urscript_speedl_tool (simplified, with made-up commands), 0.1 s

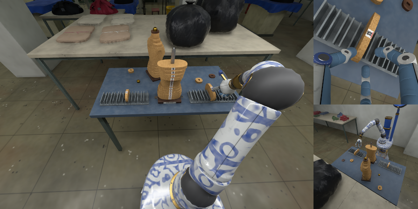R 404 522 583, -3 81 59, 100 0 5, 39, tips 0 -28 146, 24 14 146, -24 13 146. Base. Head -7 49. Camera 644, 0 75 66, 100 0 0

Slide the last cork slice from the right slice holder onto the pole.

speedl(in_tool([0.003, -0.007, 0.031, 0.00, 0.00, 0.00]), a=5)
rq_move(185)
set_thumb([0.000, 0.000, 0.000])
set_index([0.000, 0.000, 0.000])
set_middle([0.000, 0.000, 0.000])
set_base([0.000, 0.000, 0.00])
set_head([0.00, 0.00])
